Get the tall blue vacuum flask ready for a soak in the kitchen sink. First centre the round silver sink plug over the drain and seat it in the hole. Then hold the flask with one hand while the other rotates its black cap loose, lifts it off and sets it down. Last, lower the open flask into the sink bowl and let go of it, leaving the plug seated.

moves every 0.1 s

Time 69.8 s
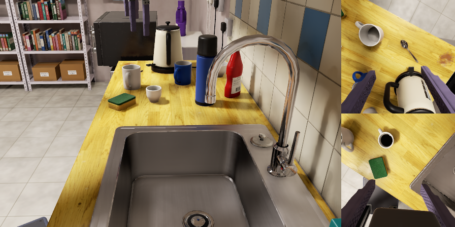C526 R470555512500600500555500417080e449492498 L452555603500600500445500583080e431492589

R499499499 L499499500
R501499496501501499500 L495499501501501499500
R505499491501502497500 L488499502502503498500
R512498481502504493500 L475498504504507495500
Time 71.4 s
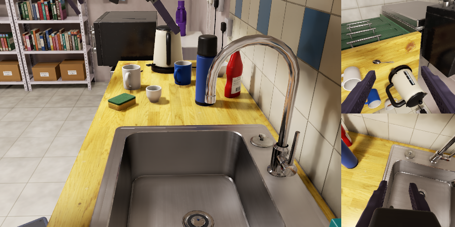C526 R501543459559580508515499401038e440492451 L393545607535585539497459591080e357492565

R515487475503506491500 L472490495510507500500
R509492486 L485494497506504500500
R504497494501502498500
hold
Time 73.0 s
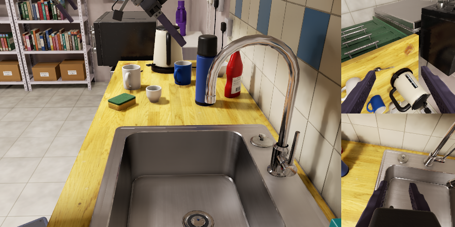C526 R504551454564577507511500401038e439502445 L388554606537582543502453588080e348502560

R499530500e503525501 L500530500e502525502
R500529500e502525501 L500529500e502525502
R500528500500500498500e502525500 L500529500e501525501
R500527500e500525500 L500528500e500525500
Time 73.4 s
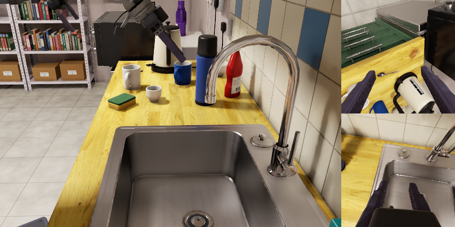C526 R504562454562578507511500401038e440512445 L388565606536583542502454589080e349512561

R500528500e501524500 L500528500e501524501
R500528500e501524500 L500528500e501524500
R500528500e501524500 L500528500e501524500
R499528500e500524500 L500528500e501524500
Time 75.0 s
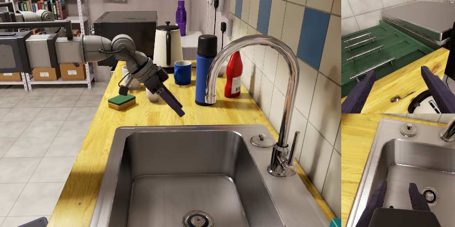C526 R504602454563578507511500401038e440552445 L388605606536583542502454589080e349552561

R500527500e500525500 L500527500e501525500
R500527500e500524500 L500527500e500524500
R499525500e499525500 L500525500e500525499
R500522500e497524500 L500522500e498524498
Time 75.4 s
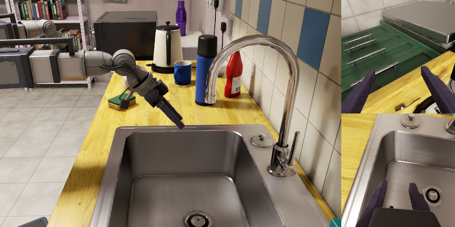C526 R504611454563577507511500401038e440562445 L388614606537582543502453588080e349562560

R500517500e497520500 L500517500e498520498
R500511500e499513500 L499511500e499513499
Re500505500 L500505500e500505500
R499501500 Le500502500
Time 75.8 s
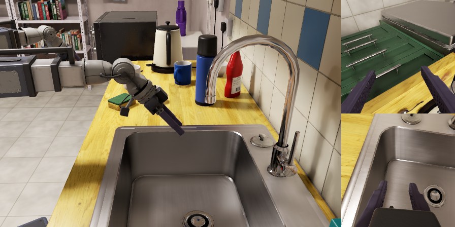C526 R504615454564576507511500401038e439567445 L388619606537582544502453588080e348567560

hold
hold
hold
R508499500
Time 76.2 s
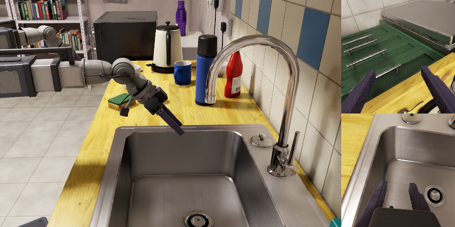C526 R504615454564576507511500401038e439567445 L388619606537582544502452588080e348567560

R518499500
R535499500
R547499500
R556499499
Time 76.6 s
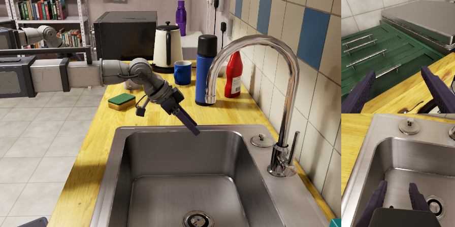C526 R518615453564576507511500401038e450567445 L388619606537582544502452588080e348567560

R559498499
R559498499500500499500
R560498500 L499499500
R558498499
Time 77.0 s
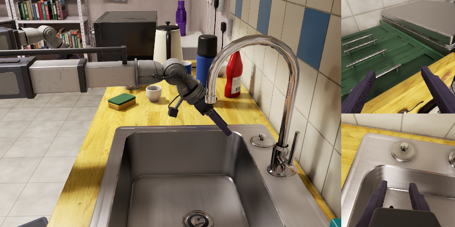C526 R541615453564576507511500401038e473567445 L388619606537582544502452588080e348567560

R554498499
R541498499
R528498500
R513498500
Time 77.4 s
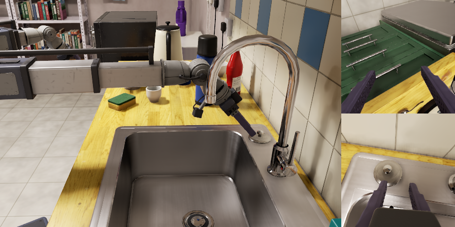C526 R557615452565576507511500401038e490567445 L388619606537582544502452588080e348567560

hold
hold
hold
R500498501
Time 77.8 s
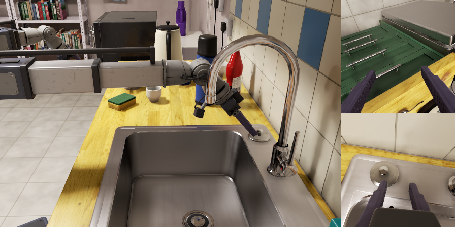C526 R557615452565576507511500401038e491567445 L388619606537582544502452588080e348567560

R502498504500499500500
R505498511
R511501518500498501500
R517505523499498504500
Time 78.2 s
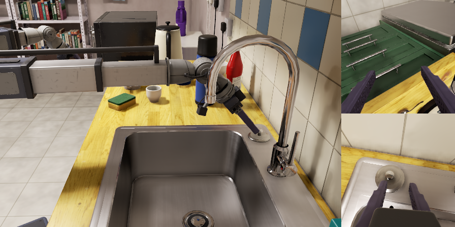C526 R560615457564576508513500401038e494567447 L388619606537582544502452588080e348567560

R519510520499498508500
R516515512498499512500
R510515505498499513500
R505512502498500511500
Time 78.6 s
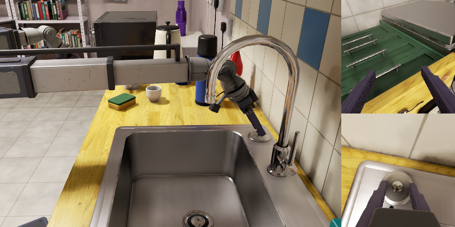C526 R566621461552585507514500401038e507567452 L388619606537582544502452588080e348567560

R502506501499500507500
R500502500
hold
hold
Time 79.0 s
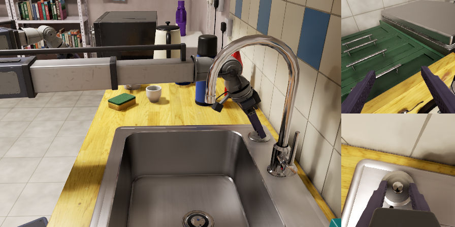C526 R566622461548587507514500401038e511567453 L388619606537582544502452588080e348567560

R500499500500500500462
hold
hold
hold
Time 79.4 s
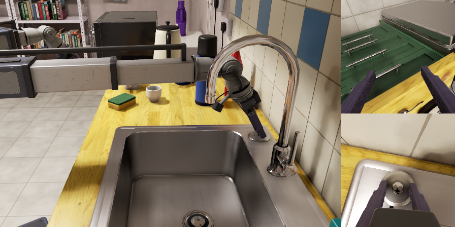C526 R566623461548588507514500401036e511567453 L388619606537582544502452588080e348567560

hold
hold
hold
hold
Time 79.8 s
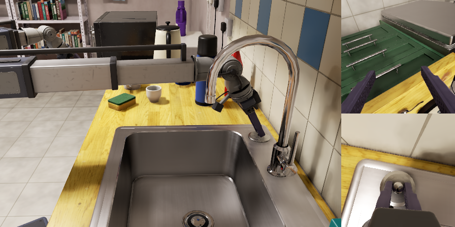C526 R566623461548588507514500401020e511567453 L388619606537582544502452588080e348567560

hold
hold
hold
hold
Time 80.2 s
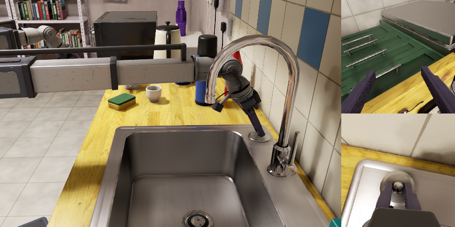C526 R566623461548588507514500401020e511567453 L388619606537582544502452588080e348567560

R499498500
hold
hold
R497496500500500497500
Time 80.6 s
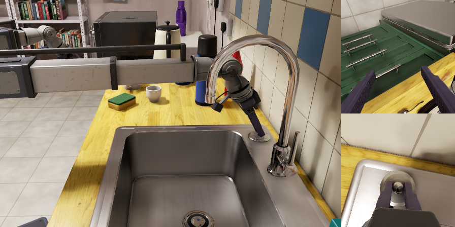C526 R566622461548587507514500401020e511567453 L388619606537582544502452588080e348567560

R494492499501500494500
R485486494502500490500
R477482488503500487500
R466481479502500487500
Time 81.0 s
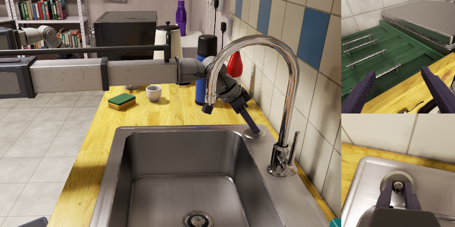C526 R560618458560580509514500401020e500567450 L388619606537582544502452588080e348567560

R458483472502500489500
R455489465501500493500
R455494462
R458502458499500502500
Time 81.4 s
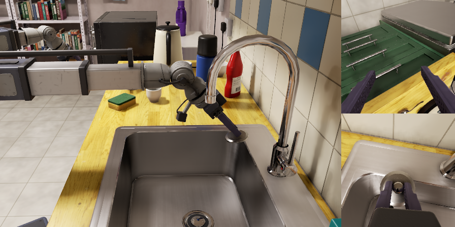C526 R542614445566574510514500401020e478567439 L388619606537582544502452588080e348567560

R460509455499500507500
R461513452498500510500
R462514451498500511500
R462513453498500511500
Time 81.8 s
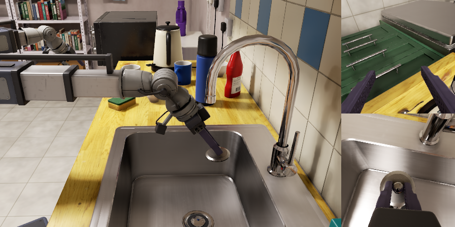C526 R527619427557582508514500401020e467567425 L388619606537582544502452588080e348567560

R465511456498500510500
R472508465498500508500
R481505476499500506500
R490502489
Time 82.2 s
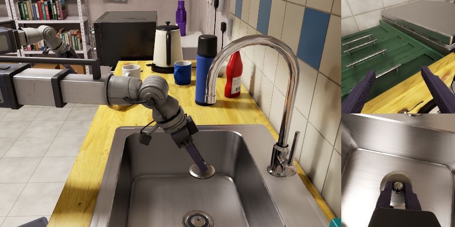C526 R517622415548587508515500401020e462567414 L388619606537582544502452588080e348567560

hold
R499499500
hold
hold
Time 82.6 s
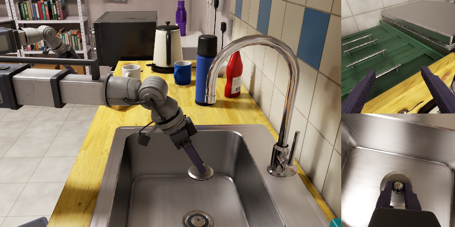C526 R516622414548587507514500401020e461567413 L388619606537582544502452588080e348567560

hold
hold
R500502500e500503501 L500503500e500503500
R500508500e500509501 L500509500e500509500
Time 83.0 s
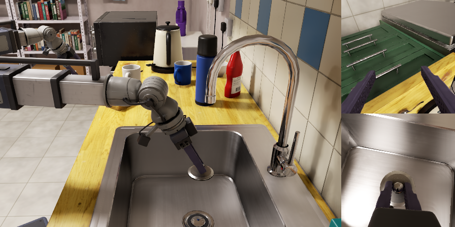C526 R516623414548587507514500401020e461568413 L388619606537582544502452588080e348568560

R500516500e500517501 L500516501e500517500
R500522501e501521501 L500523501e501521501
R500528501e503524502 L499528501e502524502
R499531500e505525502 L499531500e503525503
